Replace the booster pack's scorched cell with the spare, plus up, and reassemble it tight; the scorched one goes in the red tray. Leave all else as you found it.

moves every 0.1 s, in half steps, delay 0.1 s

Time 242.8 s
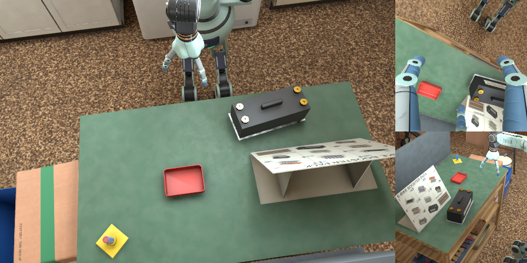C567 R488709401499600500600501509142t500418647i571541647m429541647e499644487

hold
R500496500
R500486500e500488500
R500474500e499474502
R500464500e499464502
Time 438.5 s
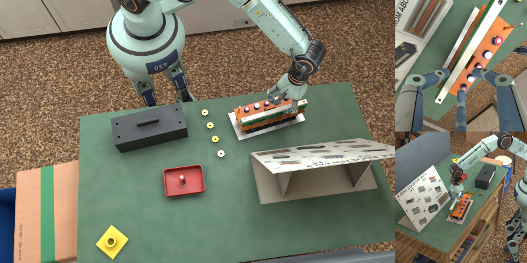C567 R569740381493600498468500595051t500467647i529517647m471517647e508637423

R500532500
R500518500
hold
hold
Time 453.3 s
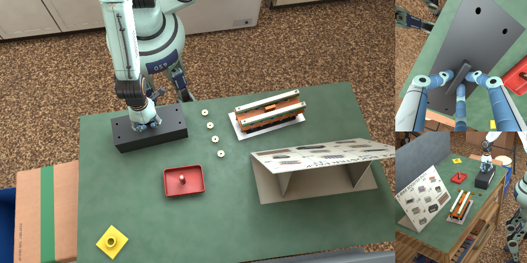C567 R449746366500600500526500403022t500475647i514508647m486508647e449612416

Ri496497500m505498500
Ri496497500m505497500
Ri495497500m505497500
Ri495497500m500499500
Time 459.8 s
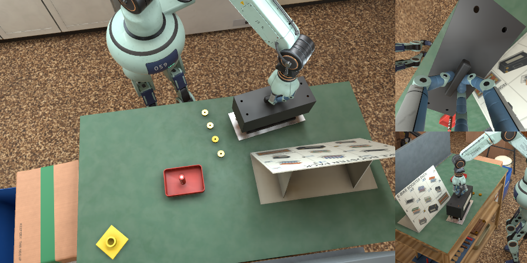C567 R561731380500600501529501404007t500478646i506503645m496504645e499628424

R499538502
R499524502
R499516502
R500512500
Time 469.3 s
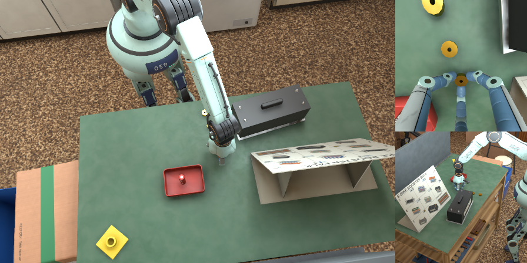C567 R514769344500600500588500453022t500481648i517510648m484510648e485644396

Rt500511495i487492493m511493493
Rt500509496i490493495m509494495
Rm508495496
hold
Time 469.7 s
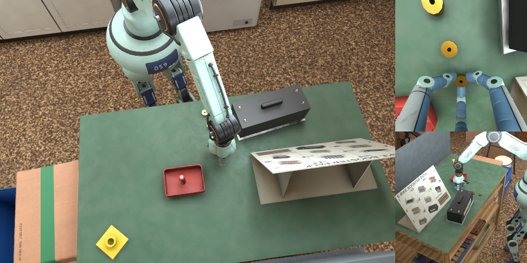C567 R514769344500600500588500453020t500482647i515510646m485509646e485644396

hold
R500488500499488502500
R500474500499470502500
R500452500500446500500
R500430500500424500500
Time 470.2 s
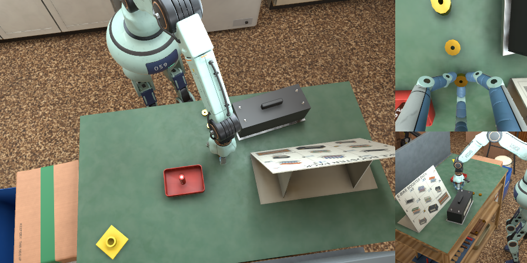C567 R514766344500600500593500463020t500482646i515510646m485509646e485642397

R500414500500406500500t500509496i490492495m509494495
R503408502500394500500t500511496i489492494m511493495
R508414509500390500500t500512495i487491493m512492494
R515424516500390500500
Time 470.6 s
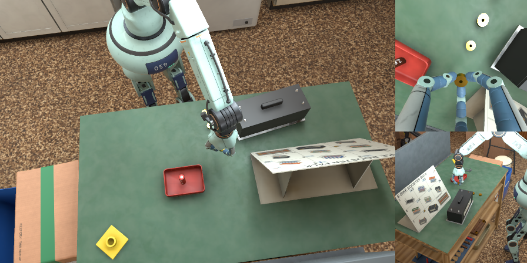C567 R515748344500600499595500531020t500482647i515510646m485509646e481632403

R527442530500390500500
R538458543500390500500
R550476557500388500500
R557490565500390500500
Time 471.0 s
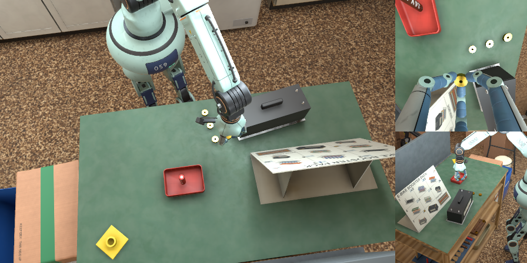C567 R522734352501600500530500595019t500482647i515510646m485509646e482623413

R558496563500400500500
R553500557500414500500
R536500542500436500500
R521500526500462500500
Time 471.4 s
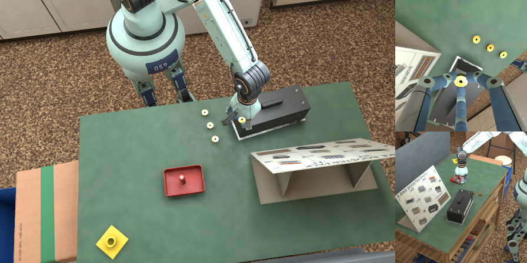C567 R533733364500600500465500594019t500482647i515510646m485509646e486622418

R510500510500482500500i488490493
R503500502t500508496i492492496m507495496
R500500500
hold
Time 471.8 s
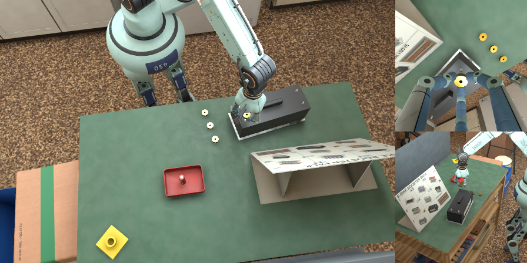C567 R536733367500600500449500586020t500482647i515509646m485509646e487622420

hold
hold
hold
R500514500
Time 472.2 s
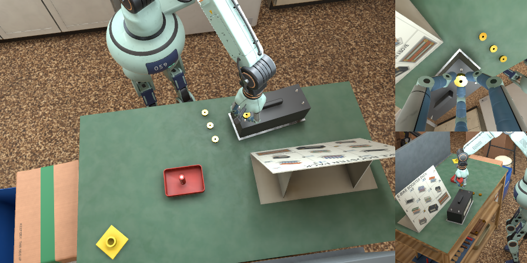C567 R536733367500600500449500586020t500482647i516509647m485509646e487622419

R500526500
R499530502
R499528502
R500522500
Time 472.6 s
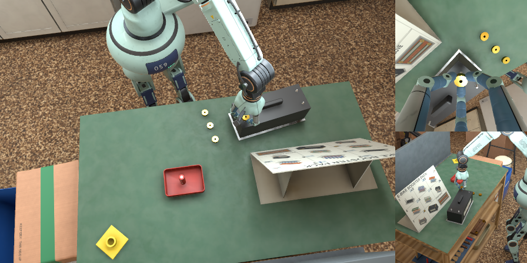C567 R535739367500600500449500586020t500482647i516509647m485509646e488624418

R500516500
hold
R500502500
hold
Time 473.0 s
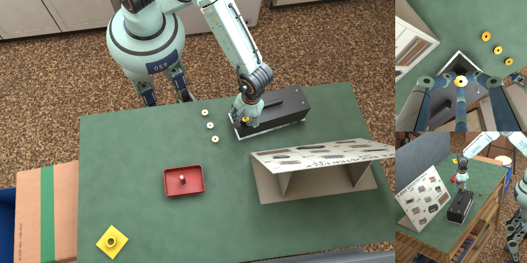C567 R535742367500600500449500586020t500482647i516509647m485509646e489625417

hold
R500500500m507494496
R500502500
R500504500
R500504500
R500504500
R500504500500508500500
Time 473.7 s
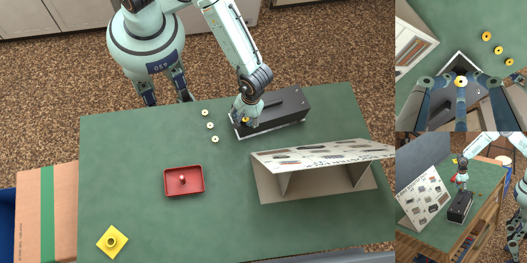C567 R535742367500600500449500586020t500482647i515509647m485508646e489625417

R501502498501550498500
R501502498501594498500
R500502497502614501500t500510496i490492494m508492495
R500502497502618501500i488492493m510491494
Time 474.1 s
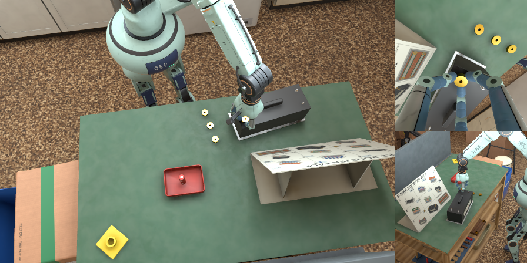C567 R536743367500600500495500600020t500482646i516509647m485509646e490626416

R498502499500616500500t500512495i487491493m511491493
R498500499500616500500
R498500499500618500500i488490493
R498502499500618500500
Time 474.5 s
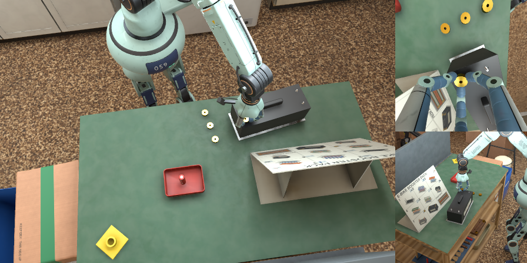C567 R536743367500600500566500575019t500482646i515509646m485509646e490626417

R498500499502618501500
R498500499503618500500
R498500499500616500500
R497500500500618500500
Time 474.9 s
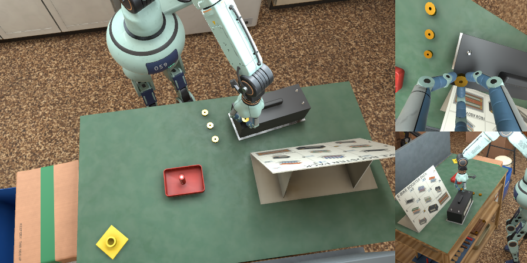C567 R536743367500600500598500483019t500482646i515509646m485509646e490626416

R497500500500616500500
R497500500500618500500
R499500502500616500500
R499500502500616500500
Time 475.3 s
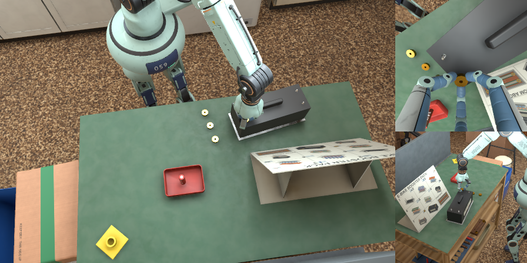C567 R535743367500600500558500418019t500482646i515509646m485509646e490626416

R499500502500618500500
R499500502501620498500
R499500502501616498500
R500500500502616501500
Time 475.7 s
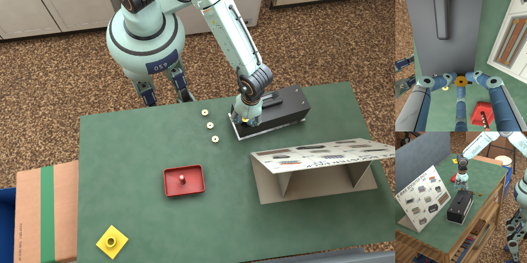C567 R535743367500600500472500404019t500482646i515509646m485509646e489626416

R502500501502616501500
R502500501500618500500
R500500500500618500500
R500500500500618500500t500509496i490493495m508493495
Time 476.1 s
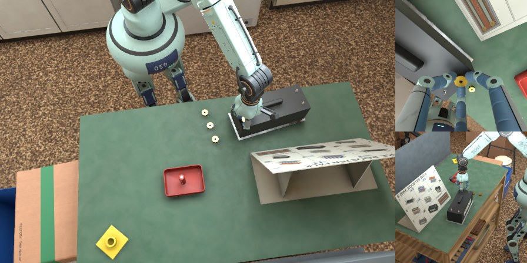C567 R535743367500600500408500461019t500482647i515509646m485509646e489626416

R502500501502616501500t500503499i497498499m503498499
R502500501502602501500t500499500i501501500m499501500
R500500500500518500500t500497500i503501500m497502500
R500500500500430500500t500496500i504502500m496502500
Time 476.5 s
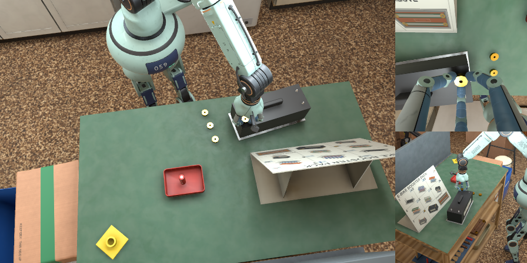C567 R535743367500600501410500544021t500481647i516509647m484510646e489626416

R500500500500390500500
R501500498498382499500t500498500m499500500
R501498498498382499500t500498500i501501500m499500500
R500496500500384500500
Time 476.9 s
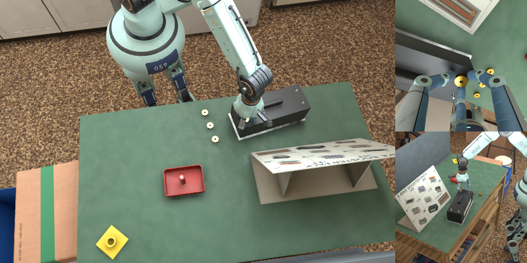C567 R535743367500600500403500476029t500477647i520511647m481511646e490626416

R500498500500384500500m499501501
R498500499498382499500
R498500499498382499500
R500500500500382500500m499500500
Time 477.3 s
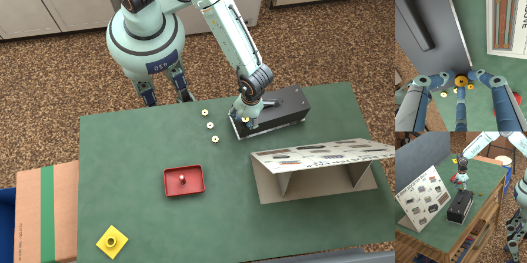C567 R535742367500600500468500405031t500476647i520512647m480512647e489625417

R500500500499384502500
R500500500500384500500
R500500500500382500500
R500500500500382500500
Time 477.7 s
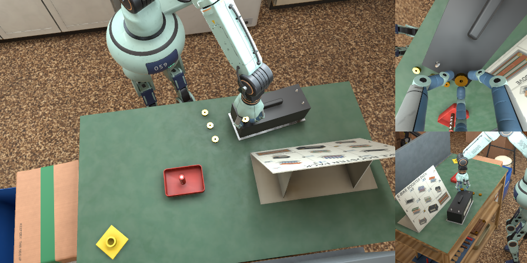C567 R535742367500600500554500416032t500476647i520512647m479512647e489626417

R500500500500382500500
R500500500500384500500
R500500500498382499500
R500500500498382499500
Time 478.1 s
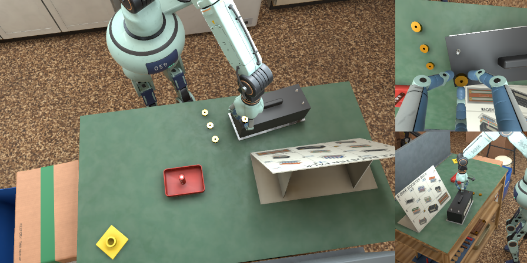C567 R535742367500600500598500479032t500476647i520512647m479512647e489626417

R500500500500382500500
R500500500500384500500
R500500500500382500500
R500500500498382499500
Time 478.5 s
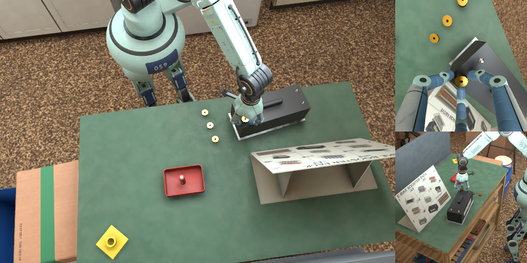C567 R535742367500600500578499563032t500476647i520512647m479512647e489626416

R500500500498384499500
R500500500497384500500t500506500i496497500m505498500
R500500500499382502500
R500500500500390500500t500506500i495497500m505497500
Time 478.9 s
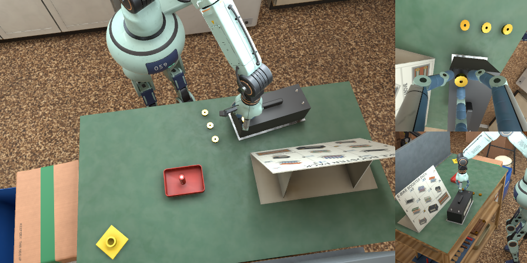C567 R535742367500600500499500600030t500477647i520511647m480512647e489625417

R500500500500432500500t500506500i495497500m505497500
R500500500500478500500t500502499i498499499m502499499
Rt500506497i494496496m507497496
Rt500509495i489492493m512494493
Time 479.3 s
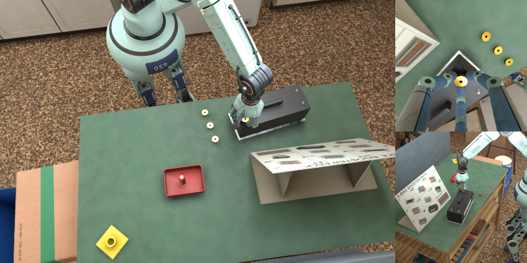C567 R535742367500600500449500586022t500482648i516510648m483509648e489626416

R500500500500508500500t500512494i486491492m514493492
R500498500500550500500i487491493
R500498500500594500500
R500498500500614500500t500510495m512491494
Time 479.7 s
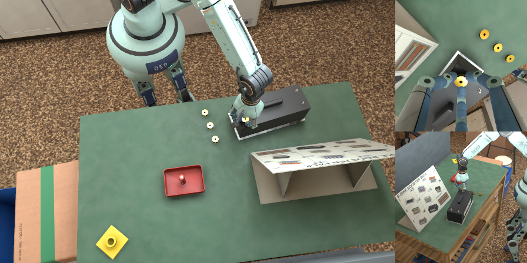C567 R535743367500600500464500593020t500483646i516509646m485510646e489626416

R500498500500618500500
R500498500500618500500
R500498500500618500500
R500500500500616500500
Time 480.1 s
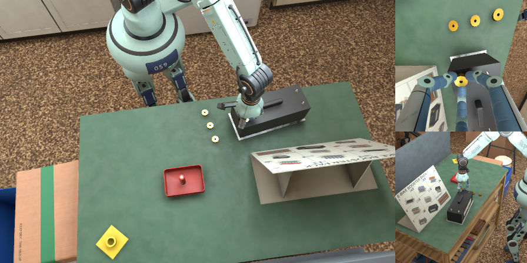C567 R535743367500600500549500587020t500483646i516508646m485510646e489626417

R500500500500618500500
R500498500503618500500i486493492m511491493
R500498500503616500500
R498500499500616500500
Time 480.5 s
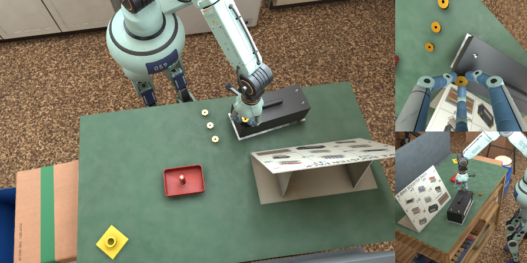C567 R536743367500600500599500516020t500482646i516508646m485510646e489626417

R500498500500616500500
R500498500500618500500t500511495i486493493m510490494
R500500500500616500500
R500498500500620500500
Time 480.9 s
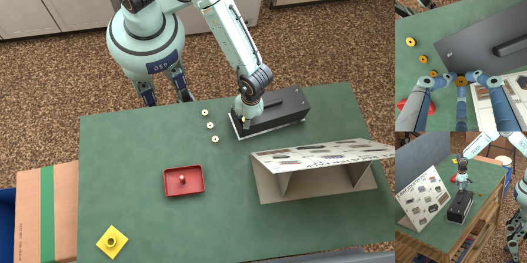C567 R536743367500600500575500434020t500482646i516508646m485510646e490626417

R500498500502618501500
R500500500501618498500
R497500500500616500500
R499498502500618500500
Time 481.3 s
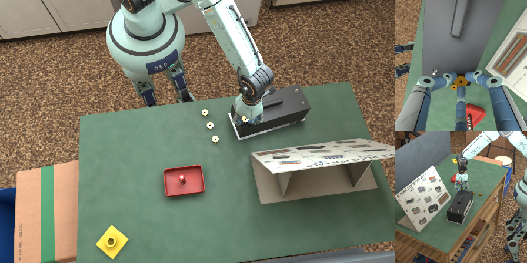C567 R536743367500600500483500401020t500482646i516509646m485509646e490626416

R500500500500616500500
R500498500500618500500
R499498502500618500500
R500500500500616500500
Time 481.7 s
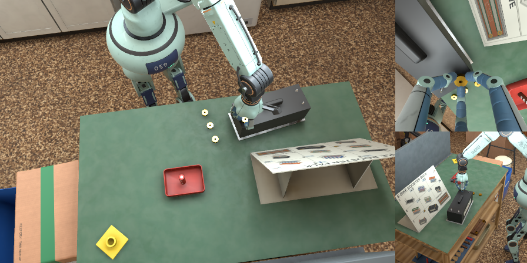C567 R535743367500600500418500443020t500482646i516509646m485509646e490626416

R500500500500616500500t500508496i490494495m508493495
R500498500500616500500t500503499i497498499m503498499
R500498500500602500500t500499500i501501500m499501500
R500500500500516500500t500497500i503502500m497501500
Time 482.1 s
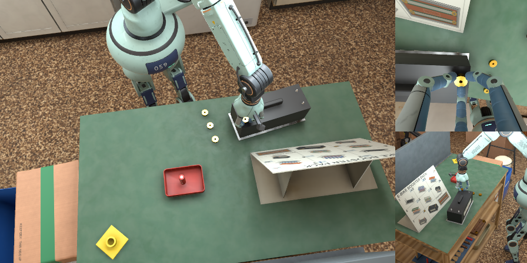C567 R535743367500600500407500536021t500482647i516509646m484510646e490626416

R500500500500430500500t500496500i503502500m496502500
R500500500500390500500m497501500
R500500500500382500500t500498500
R500500500500382500500t500498500i501501500
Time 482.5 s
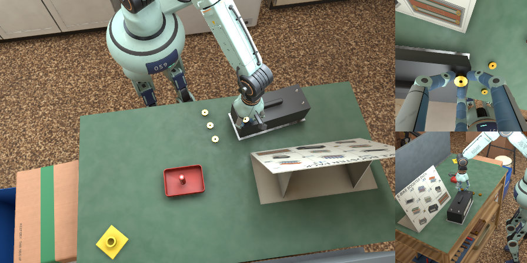C567 R535743367500600500400500499028t500478647i519511646m481511647e490626416

R500500500500384500500i501501500m499500500
R500500500500384500500i501501500
R500500500500382500500
R500500500500382500500
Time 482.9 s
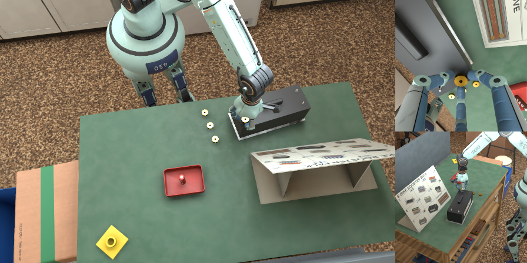C567 R535743367499600500438500421031t500476647i520512647m480511647e490626416

R500500500501384498500
R500500500501384498500
R500500500498382499500
R500500500498384499500
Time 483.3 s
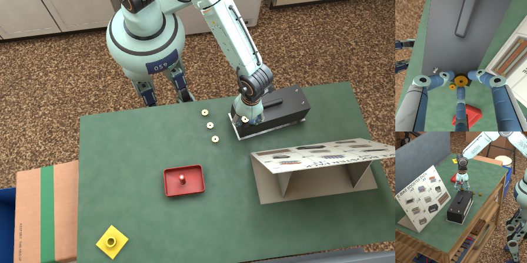C567 R535743367500600500523500403031t500476647i520512647m480511647e490626416

R500500500500382500500
R500500500500382500500
R500500500500382500500
R500500500499382502500
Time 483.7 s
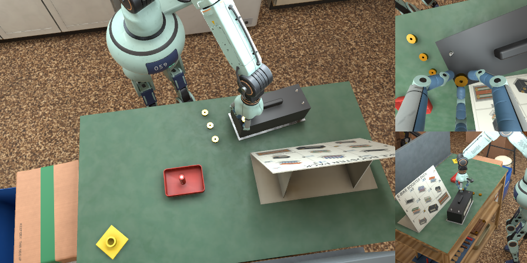C567 R535743367500600500591500457031t500476647i520512647m480511647e489626416

R500500500497384500500
R500500500498382499500
R500500500500384500500
R500500500500382500500
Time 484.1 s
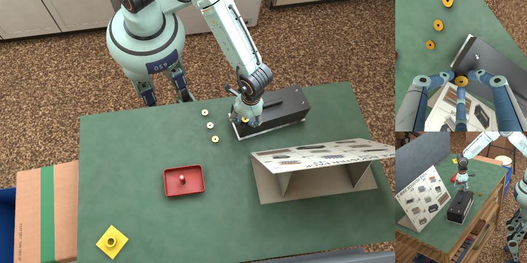C567 R535743367500600500590500544031t500476647i520512647m480511647e489625417

R500500500500382500500
R500500500500382500500
R500500500500384500500t500505500i496497500m504498500
R500500500498384499500
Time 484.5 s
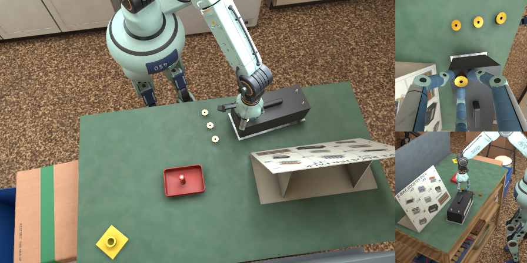C567 R535743367500600500521500598031t500476647i520512647m480511647e489626416

R500500500498390499500t500505500i496498500m505498500
R500500500500432500500t500505500i495498500m505497500
R500500500500476500500t500501500i499500500m505497500
Rt500503499i496497498m504498498
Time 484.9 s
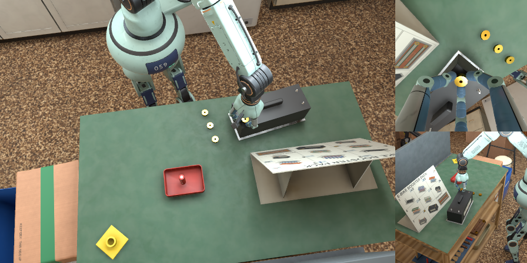C567 R535743367500600500449500586022t500481647i516510647m483509647e489626416

Rt500507496i491494495m509495494
R500500500500510500500t500508496i490493495m510495494
R500500500500550500500i491494495
R500500500500594500500
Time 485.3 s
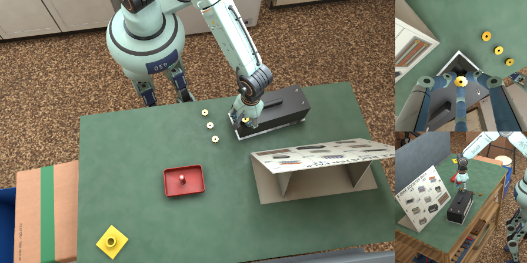C567 R535743367500600500451500587020t500482646i516509646m484509646e489626416

R500500500500612500500t500508497i490495495m510493495
R500498500500618500500t500509496i488494494m511492494
R500498500502620501500t500510495i487493493m512491493
R500500500502616501500m513491493
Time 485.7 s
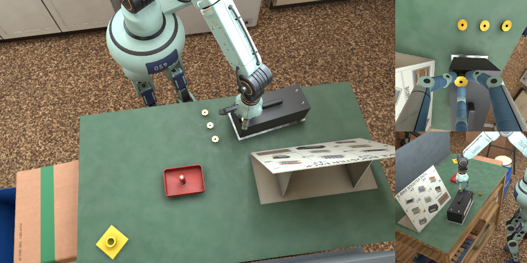C567 R535743367500600500528500596020t500482646i516508646m485510646e489626417

R500500500500616500500
R500498500500618500500i486494493
R500498500500618500500
R500500500500618500500
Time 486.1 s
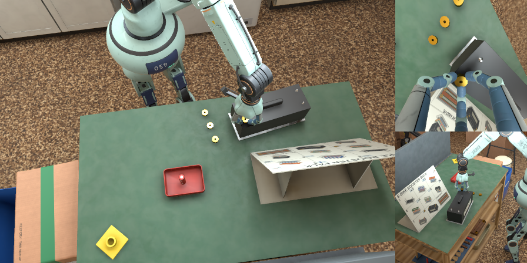C567 R535743367500600500596500528020t500483646i516508646m485509646e490626417

R500500500500618500500
R500498500501616498500
R500498500501616498500
R498500499502618501500
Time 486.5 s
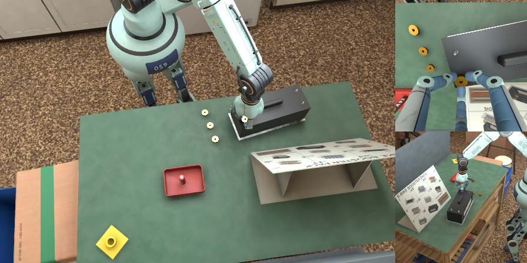C567 R535743367500600499588500452020t500482646i516509646m485509646e490626417

R498500499502618501500
R500498500500616500500
R500498500500616500500
R498500499500616500500
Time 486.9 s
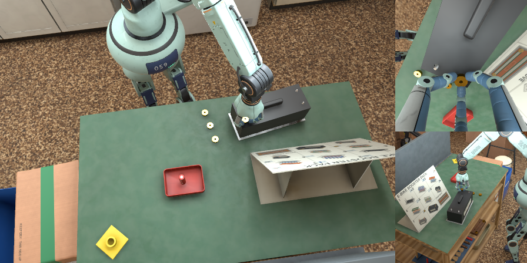C567 R536743367500600500506500400020t500482646i516509646m485509646e490626416

R498500499500618500500
R499500502500618500500
R500500500500618500500
R500500500500618500500
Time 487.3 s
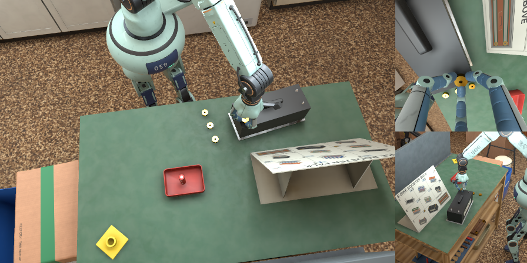C567 R535743367500600500426500433020t500482646i516508646m485509646e490626416

R500498500500618500500
R500498500500618500500t500508497i490496495m509493495
R500500500500618500500t500503499i496499499m503498499
R500500500500602500500t500499500i501500500m499500500
